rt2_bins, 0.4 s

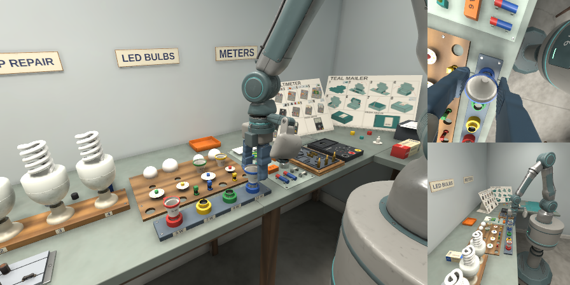R 357 144 70, -5 0 -100, -100 -1 5, 55. Base. Camera -42 502 385, 82 -43 -37, -48 -87 -6

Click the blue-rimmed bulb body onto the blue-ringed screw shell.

0 128 128 123 128 128 128 69 128 128 128
